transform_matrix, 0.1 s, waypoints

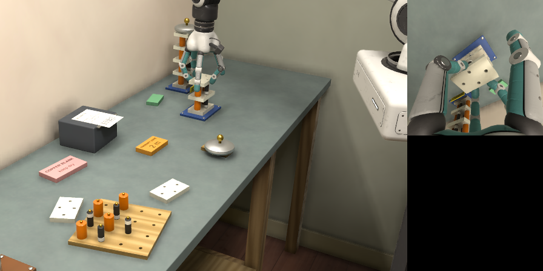R 537 -477 113, 0 0 -100, 93 -37 0, 52, tips 0 -35 146, 89 -29 145, 19 27 146, -19 27 146, -89 -29 145. Camera 437 1116 673, 5 -90 -43, -100 -8 5
matrix: 0.368 0.930 0.000 0.537 0.930 -0.368 0.002 -0.477 0.002 -0.001 -1.000 0.113; gripper: 0.052; thumb: 0.000 -0.035 0.146; index: 0.089 -0.029 0.145; middle: 0.019 0.027 0.146; ring: -0.019 0.027 0.146; little: -0.089 -0.029 0.145

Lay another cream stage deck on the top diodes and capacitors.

matrix: 0.368 0.930 0.000 0.537 0.930 -0.368 0.002 -0.477 0.002 -0.001 -1.000 0.107; gripper: 0.037; thumb: 0.000 -0.006 0.131; index: 0.090 -0.030 0.145; middle: 0.009 0.005 0.136; ring: -0.009 0.003 0.134
